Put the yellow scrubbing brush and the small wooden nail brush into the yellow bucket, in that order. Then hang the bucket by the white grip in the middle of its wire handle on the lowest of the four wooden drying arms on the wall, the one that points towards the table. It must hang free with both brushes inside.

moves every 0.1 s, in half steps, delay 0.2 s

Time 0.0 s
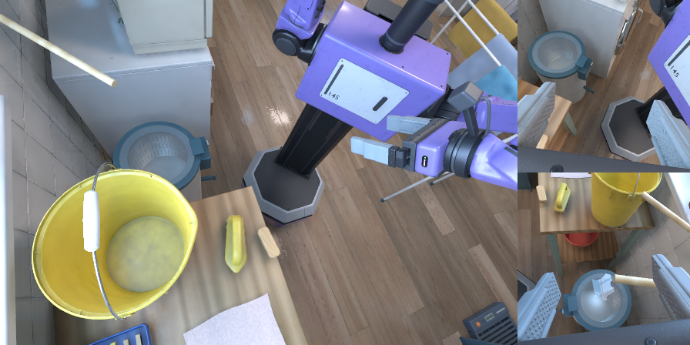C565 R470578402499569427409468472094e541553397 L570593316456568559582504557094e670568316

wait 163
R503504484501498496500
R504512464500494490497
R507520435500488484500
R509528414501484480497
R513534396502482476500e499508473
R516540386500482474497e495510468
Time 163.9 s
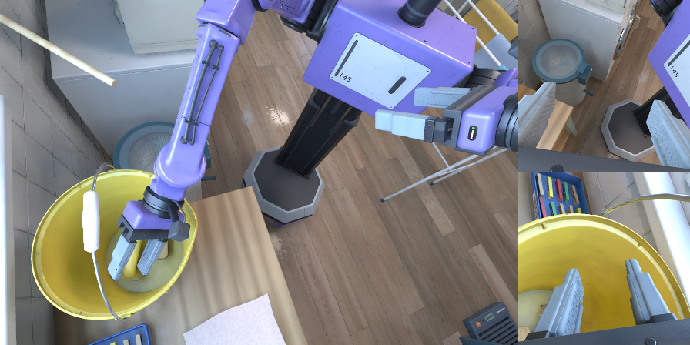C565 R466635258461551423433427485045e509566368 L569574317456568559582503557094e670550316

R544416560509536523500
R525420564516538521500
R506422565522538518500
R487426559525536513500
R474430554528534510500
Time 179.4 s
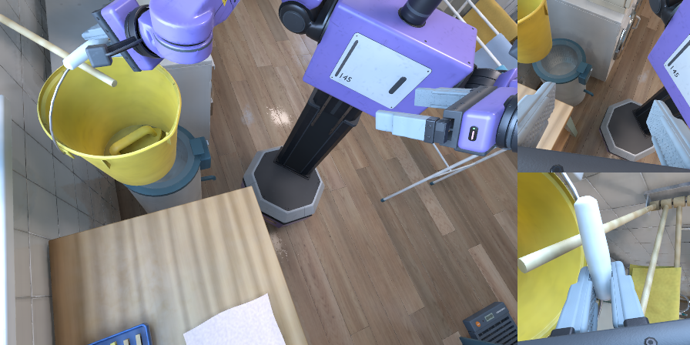C565 R442596352423553535453415526018e534536394 L569574316456568559582504557094e670550316

R464518522
R476522517
R488520508
R496514505
R502506501
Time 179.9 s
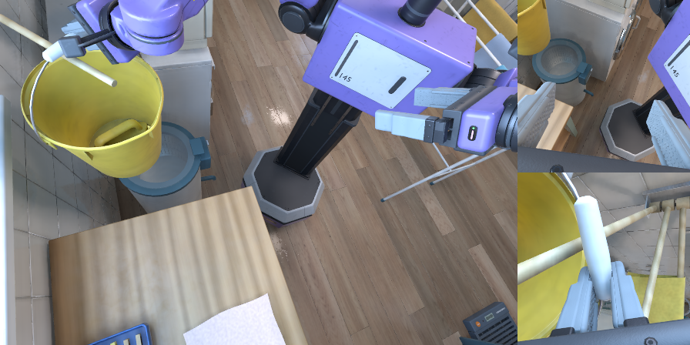C565 R432600357423553535453415526018e527537396 L569574316456568559582503557094e670550316

hold
hold
hold
hold
hold
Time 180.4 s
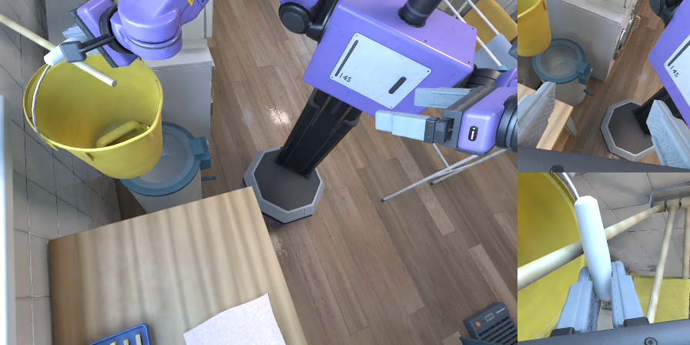C565 R431602358423553535453415526018e526538395 L569574316456568559582503557094e670550316

R502496501
hold
R502498501
hold
hold
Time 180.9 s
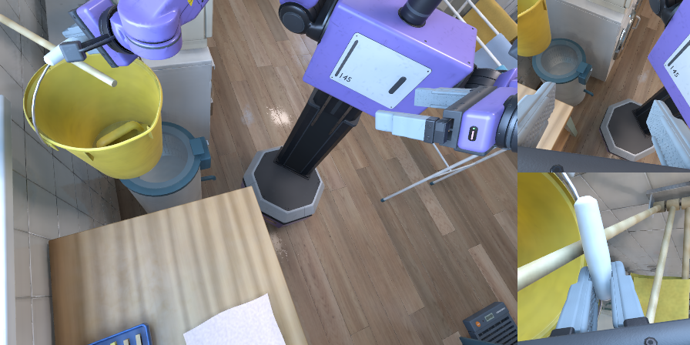C565 R431602358423553535453415526018e525538395 L569574316456568559582503557094e670550316

hold
hold
hold
hold
R502500501
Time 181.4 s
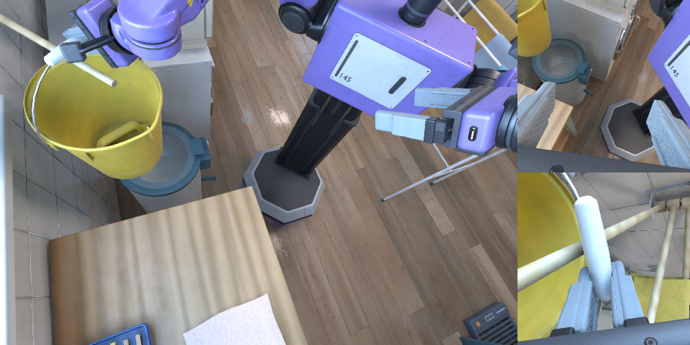C565 R431602358423553535453415526018e525538395 L569574316456568559582503557094e670550316

R502504501
R502506501
R504506501
R504506501
R504506501
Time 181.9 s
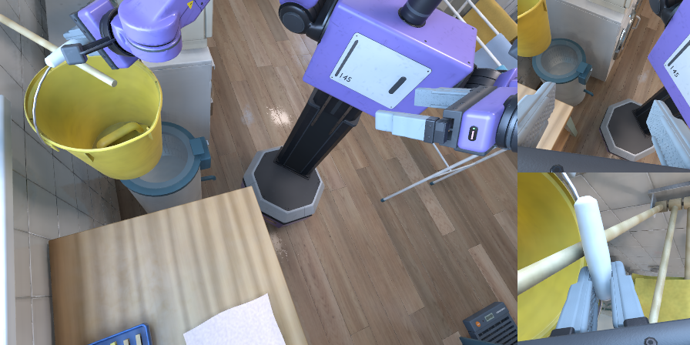C565 R431604358423553535453415526018e525538395 L569574316456568559582503557094e670550316

R503506500
R503496500
hold
hold
R501496498
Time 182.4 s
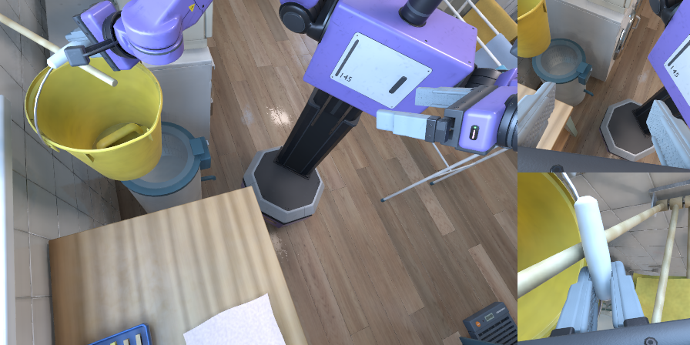C565 R431604358423553535454415526018e525538395 L570574317456568559582504557094e670550316

hold
hold
hold
hold
hold
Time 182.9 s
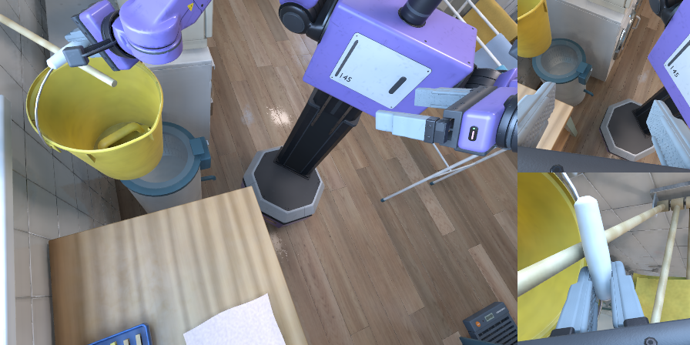C565 R431604358423553535453415526018e525538395 L569574316456568559582503557094e670550316

hold
hold
hold
hold
hold
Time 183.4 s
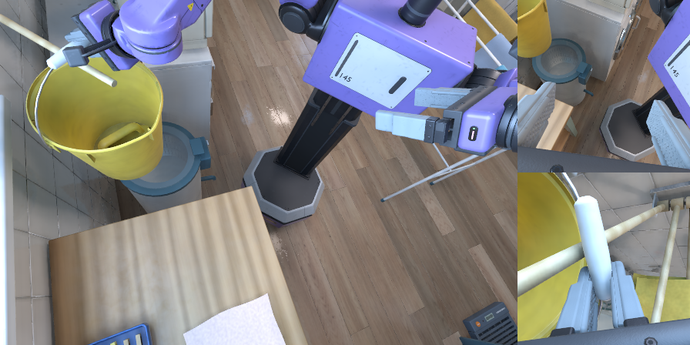C565 R431604358423553535453415526018e525538395 L569574316456568559582503557094e670550316

hold
hold
hold
hold
hold
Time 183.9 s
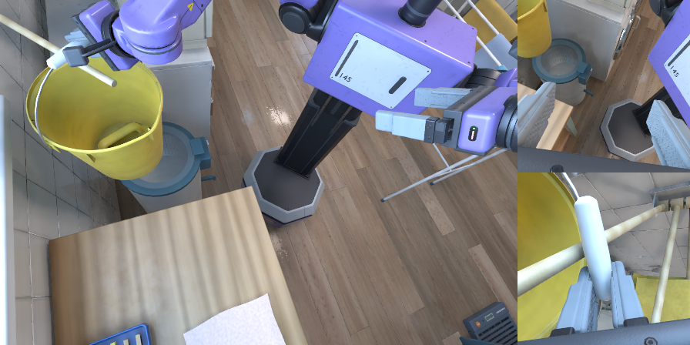C565 R431604358423553535453415526018e525538395 L569574316456568559582503557094e670550316

hold
hold
hold
hold
hold
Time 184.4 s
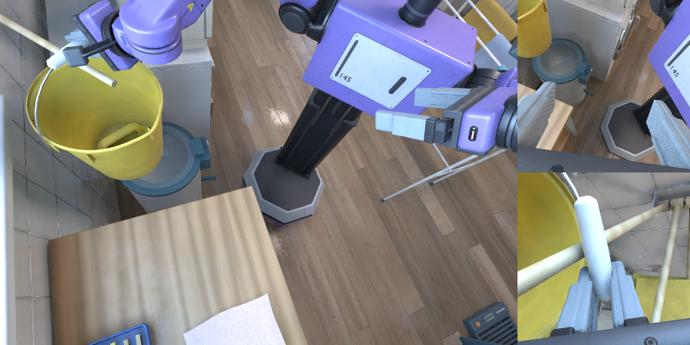C565 R431604358423553535453415526018e525538395 L569574316456568559582503557094e670550316

hold
hold
hold
hold
hold
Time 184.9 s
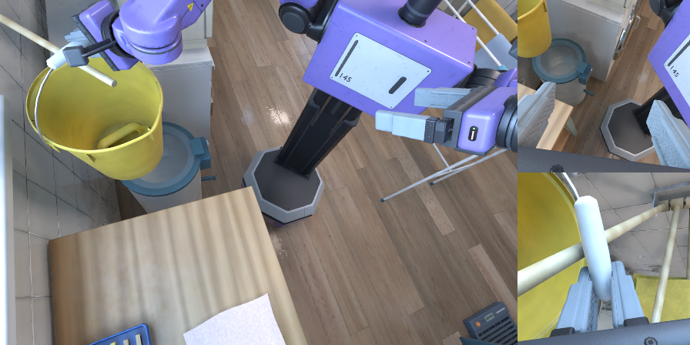C565 R431604358423553535453415526018e525538395 L569574316456568559582503557094e670550316

hold
hold
hold
hold
hold
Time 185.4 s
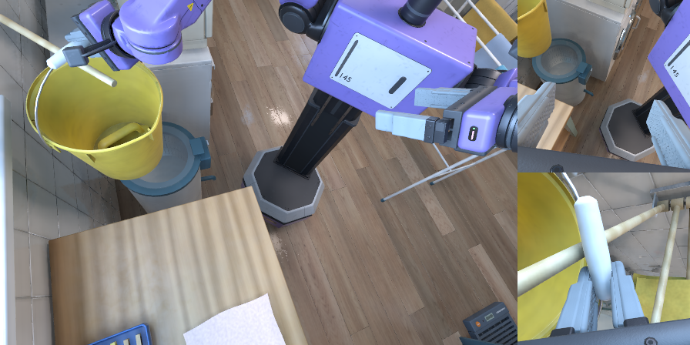C565 R431604358423553535453415526018e525538395 L569574316456568559582503557094e670550316

hold
hold
hold
hold
hold
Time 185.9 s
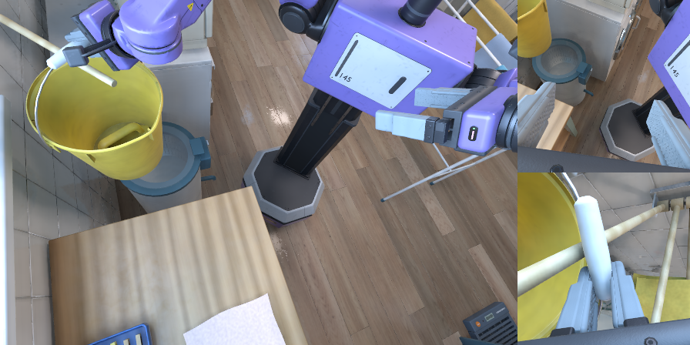C565 R431604358423553535453415526018e525538395 L569574316456568559582503557094e670550316

R502498501500500500510
hold
hold
hold
R500502500500500500518
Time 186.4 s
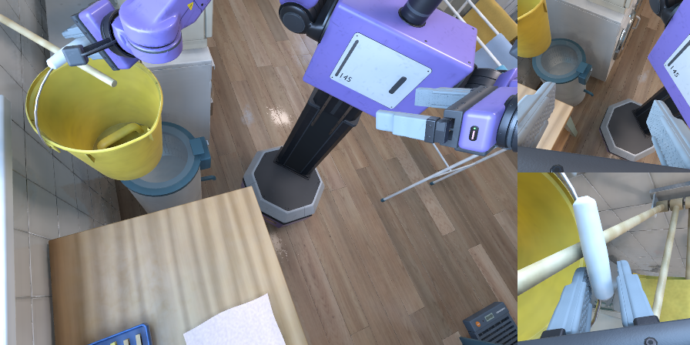C565 R431604358423553535453415526028e525538395 L570574316456568559582504557094e670550316

hold
R501500498
R512492495
R527482489
R548470480
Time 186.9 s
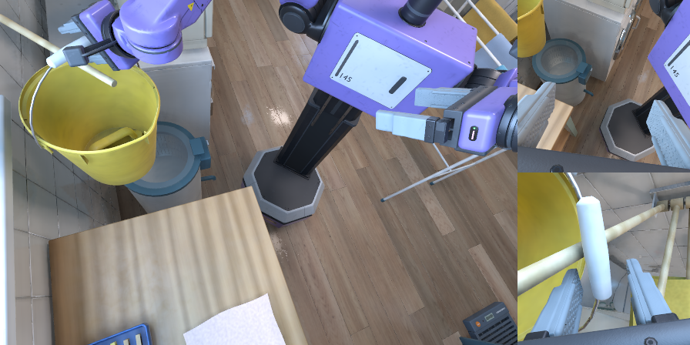C565 R431604358423553535453415526046e525538395 L570574316456568559582504557094e670550316

R564464473500500500505
R582468464
R596480460500500500507
R605490454
R609496453500500500506e561496483
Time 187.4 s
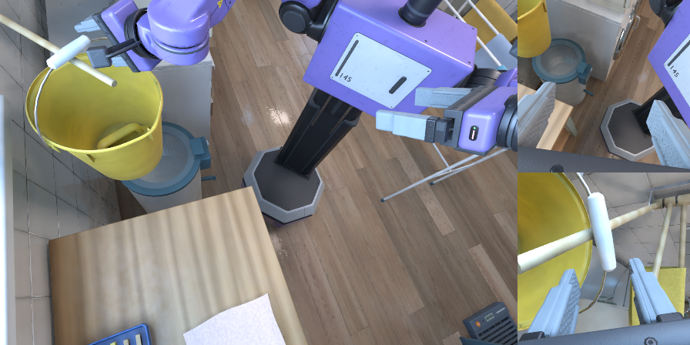C565 R444598352423553534453415526057e532536395 L570574316456568559582504557094e670550316

R606498453
R601498456
R583500465
R560500474
R531500487
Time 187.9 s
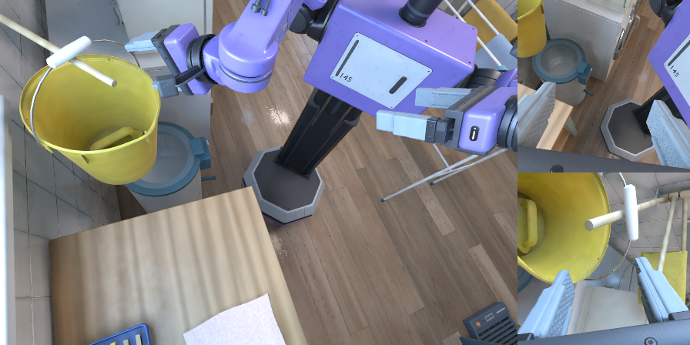C565 R467597342422553534454415525063e544535393 L570574316456568559582504557094e670550316

R512500495
hold
hold
hold
hold
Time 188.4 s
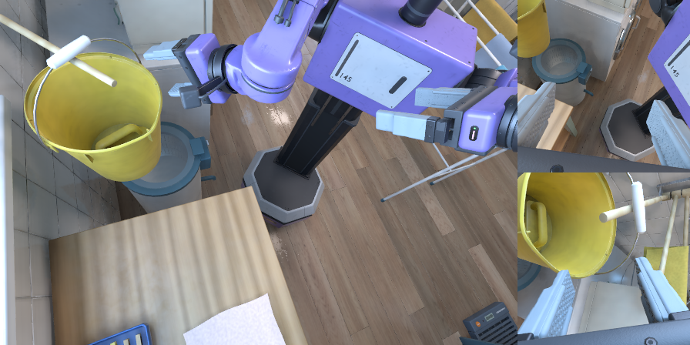C565 R473597340422553534453415525063e548535392 L570574316456568559582504557094e670550316

hold
hold
R497502500
hold
hold
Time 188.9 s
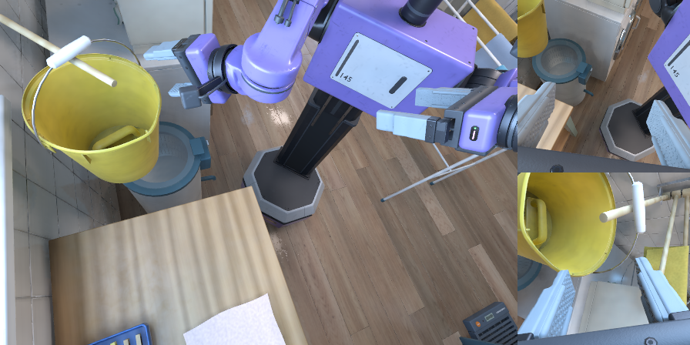C565 R473597340422553534453415526063e548535392 L570574316456568559582504557094e670550316

hold
hold
hold
hold
hold
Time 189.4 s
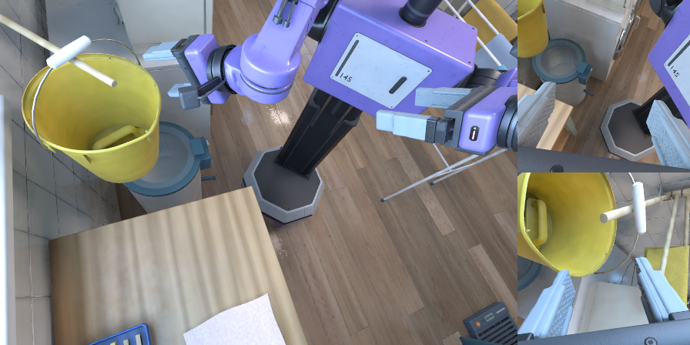C565 R473597340422553534453415526063e547535391 L570574316456568559582504557094e670550316

hold
hold
hold
hold
hold
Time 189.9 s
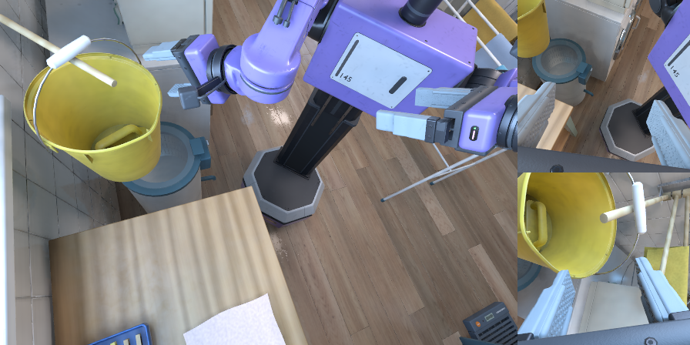C565 R473597340422553534453415526063e547535391 L570574316456568559582504557094e670550316

hold
hold
hold
hold
hold
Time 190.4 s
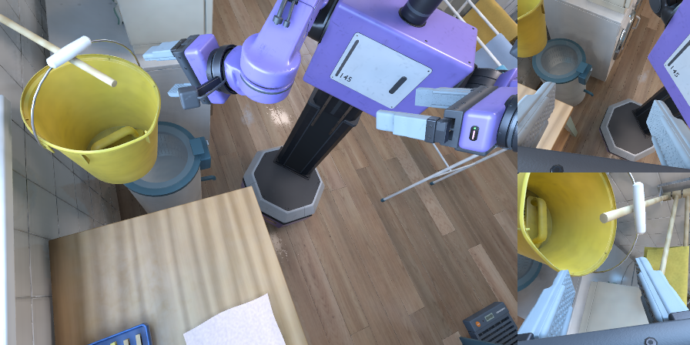C565 R473597340422553534453415526063e547535391 L570574316456568559582504557094e670550316

hold
hold
hold
hold
hold
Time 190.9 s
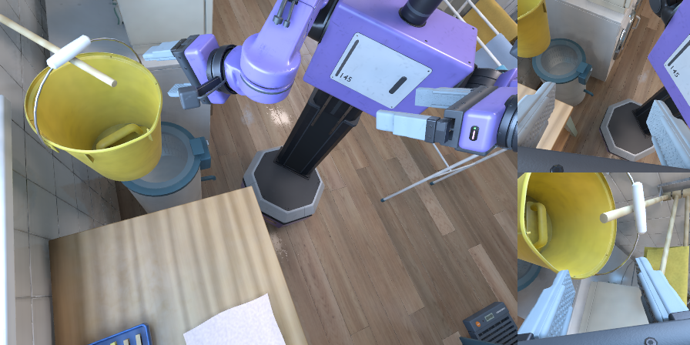C565 R473597340422553534453415526063e547535391 L570574316456568559582504557094e670550316

hold
hold
hold
hold
hold
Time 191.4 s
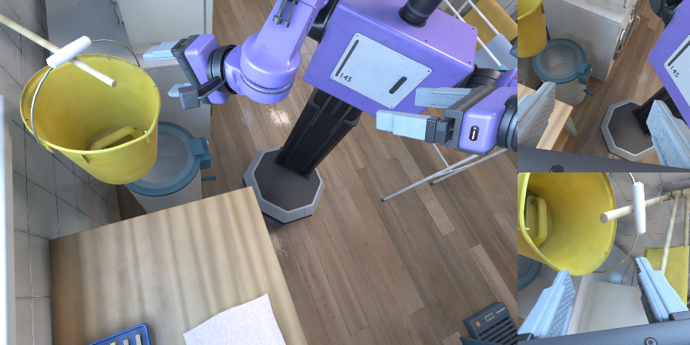C565 R473597340422553534453415526063e547535391 L570574316456568559582504557094e670550316

hold
hold
hold
hold
hold
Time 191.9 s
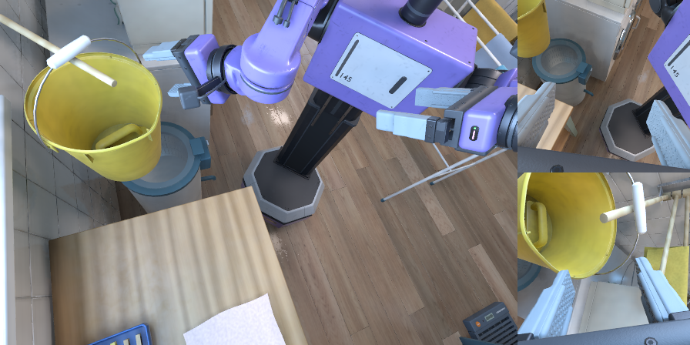C565 R473597340422553534453415526063e547535391 L570574316456568559582504557094e670550316

hold
hold
hold
hold
hold
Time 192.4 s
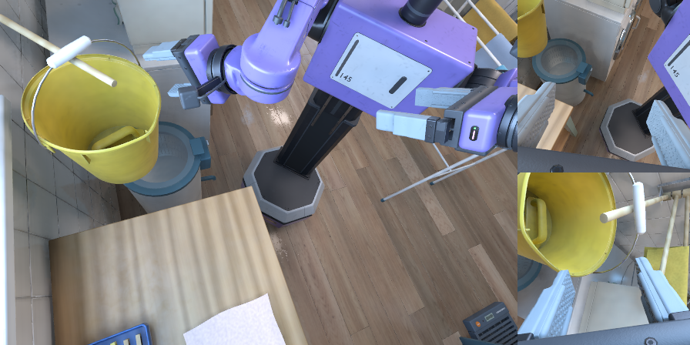C565 R473597340422553534453415526063e547535391 L570574316456568559582504557094e670550316

hold
hold
hold
hold
hold
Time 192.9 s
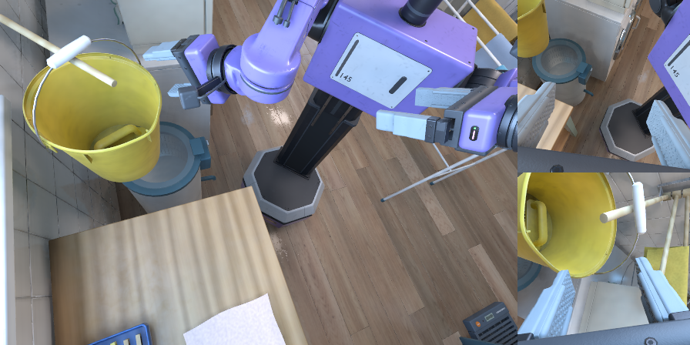C565 R473597340422553534453415526063e547535391 L570574316456568559582504557094e670550316

hold
hold
hold
hold
hold
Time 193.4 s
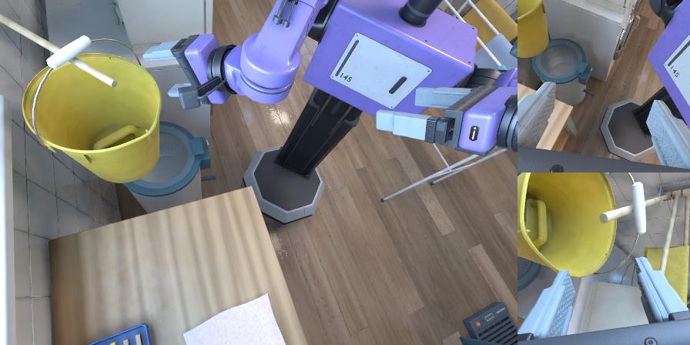C565 R473597340422553534453415526063e547535391 L570574316456568559582504557094e670550316

hold
hold
hold
hold
hold
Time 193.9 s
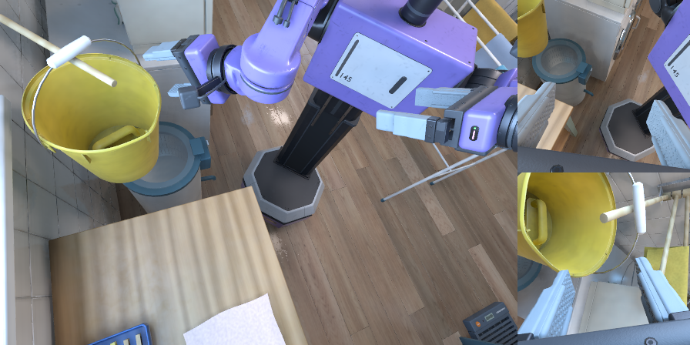C565 R473597340422553534453415526063e547535391 L570574316456568559582504557094e670550316

hold
hold
hold
hold
hold
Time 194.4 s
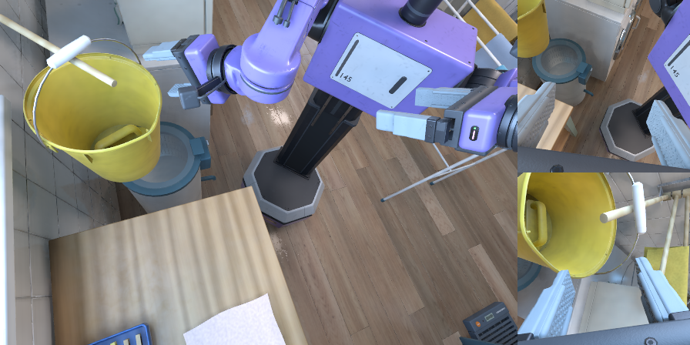C565 R473597340422553534453415526063e547535391 L570574316456568559582504557094e670550316

hold
hold
hold
hold
hold
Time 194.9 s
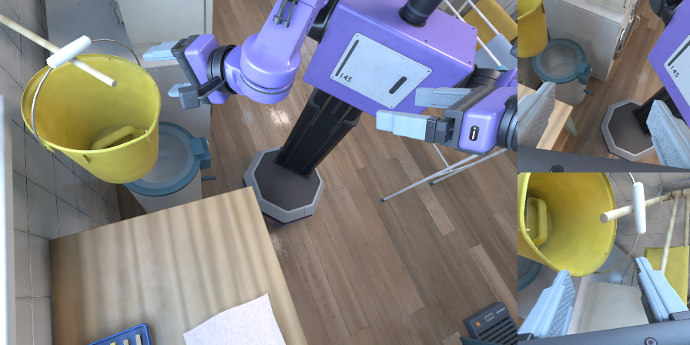C565 R473597340422553534453415526063e547535391 L570574316456568559582504557094e670550316

hold
hold
hold
hold
hold
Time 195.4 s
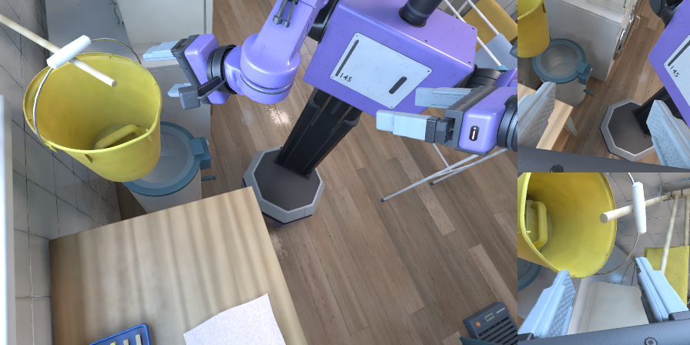C565 R473597340422553534453415526063e547535391 L570574316456568559582504557094e670550316

hold
hold
hold
hold
hold
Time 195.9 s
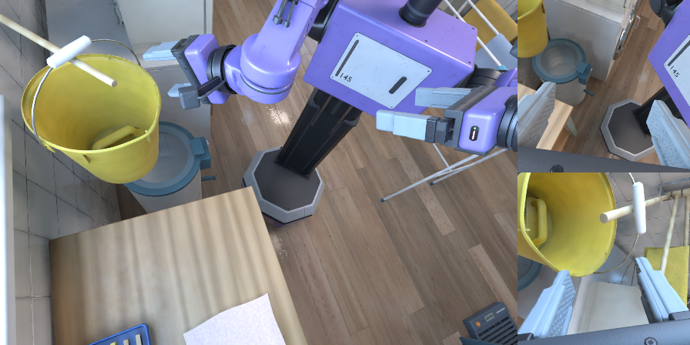C565 R473597340422553534453415526063e547535391 L570574316456568559582504557094e670550316

hold
hold
hold
hold
hold
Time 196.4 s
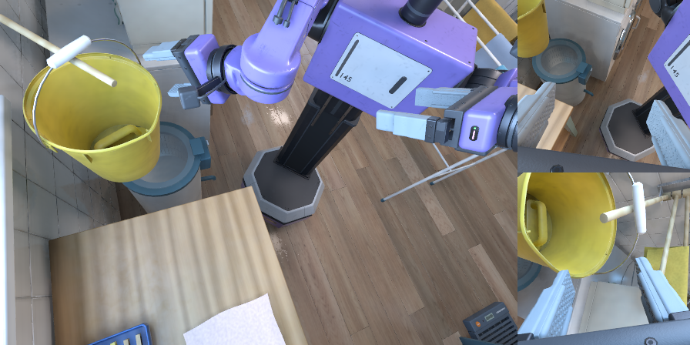C565 R473597340422553534453415526063e547535391 L570574316456568559582504557094e670550316

hold
hold
hold
hold
hold
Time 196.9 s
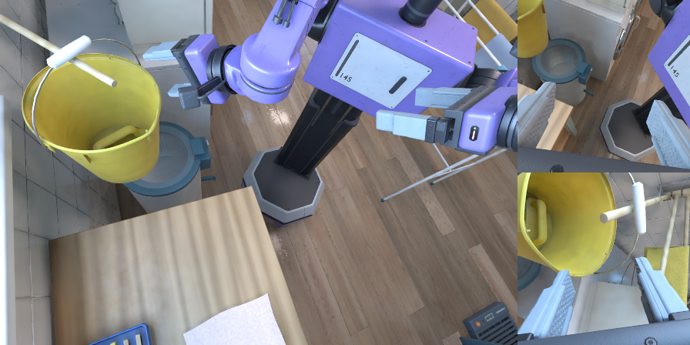C565 R473597340422553534453415526063e547535391 L570574316456568559582504557094e670550316

hold
hold
hold
hold
hold
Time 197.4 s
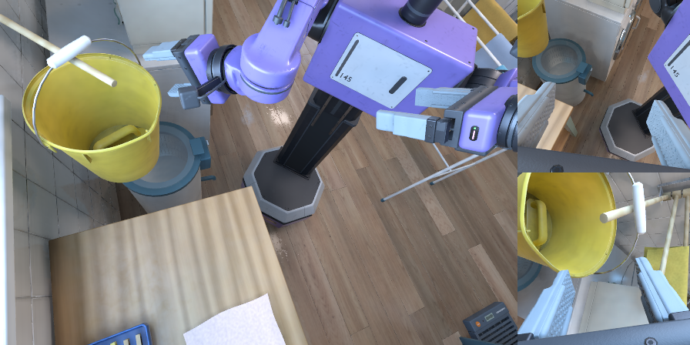C565 R473597340422553534453415526063e547535391 L570574316456568559582504557094e670550316

hold
hold
hold
hold
hold
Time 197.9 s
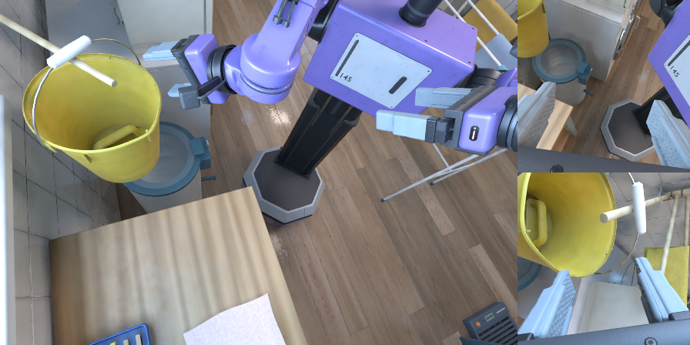C565 R473597340422553534453415526063e547535391 L570574316456568559582504557094e670550316

hold
hold
hold
hold
hold
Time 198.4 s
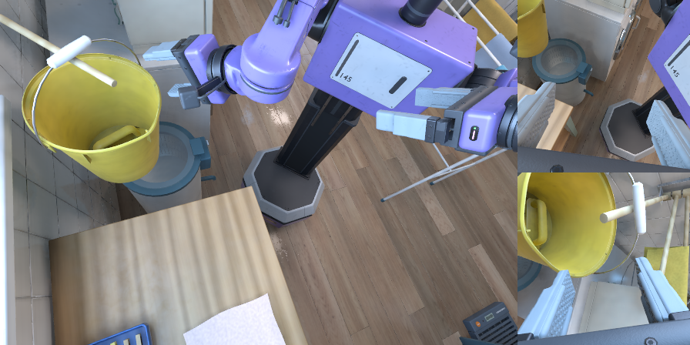C565 R473597340422553534453415526063e547535391 L570574316456568559582504557094e670550316

hold
hold
hold
hold
hold
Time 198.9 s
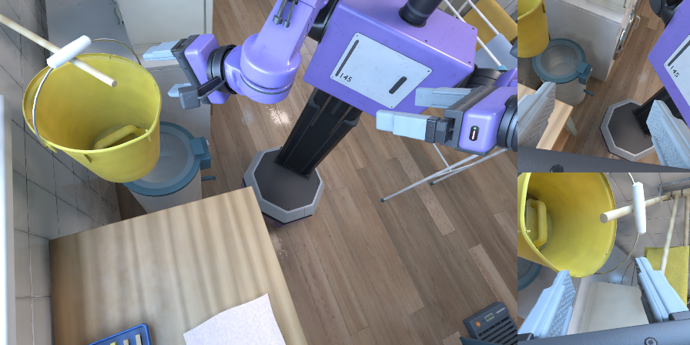C565 R473597340422553534453415526063e547535391 L570574316456568559582504557094e670550316

hold
hold
hold
hold
hold
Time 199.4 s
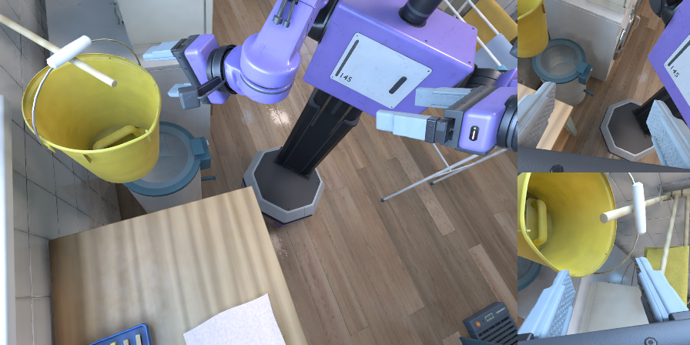C565 R473597340422553534453415526063e547535391 L570574316456568559582504557094e670550316

hold
hold
hold
hold
hold
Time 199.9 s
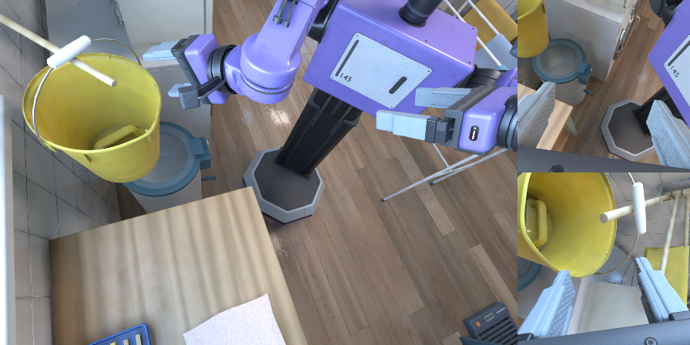C565 R473597340422553534453415526063e547535391 L570574316456568559582504557094e670550316

hold
hold
hold
hold
hold
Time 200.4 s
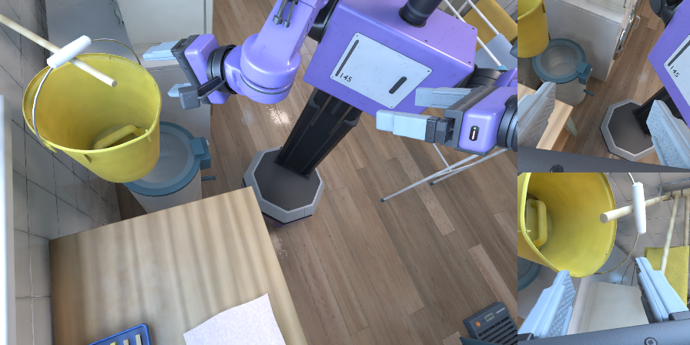C565 R473597340422553534453415526063e547535391 L570574316456568559582504557094e670550316

hold
hold
hold
hold
hold
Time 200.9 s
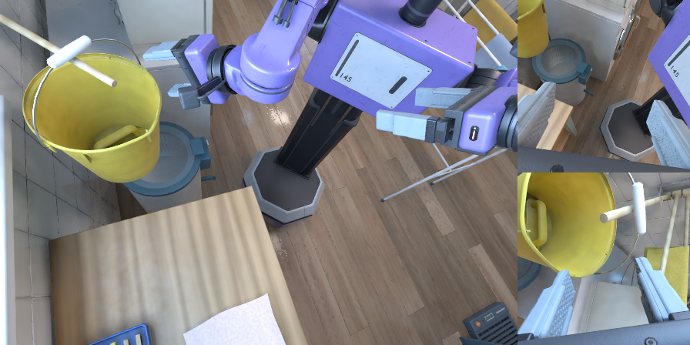C565 R473597340422553534453415526063e547535391 L570574316456568559582504557094e670550316

hold
hold
hold
hold
hold
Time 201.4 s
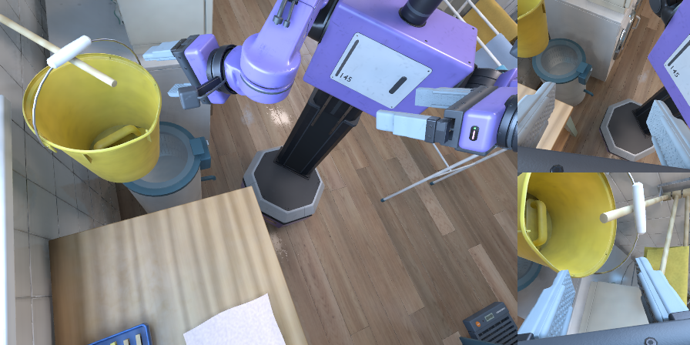C565 R473597340422553534453415526063e547535391 L570574316456568559582504557094e670550316

hold
hold
hold
hold
hold
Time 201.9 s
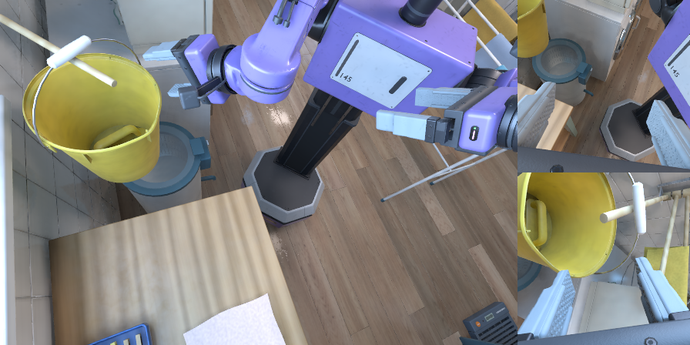C565 R473597340422553534453415526063e547535391 L570574316456568559582504557094e670550316

hold
hold
hold
hold
hold
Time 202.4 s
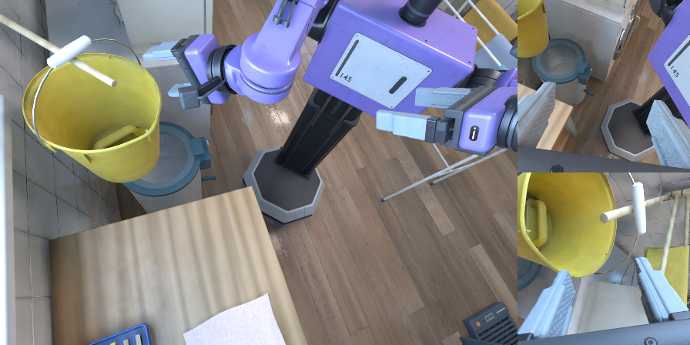C565 R473597340422553534453415526063e547535391 L570574316456568559582504557094e670550316

hold
hold
hold
hold
hold
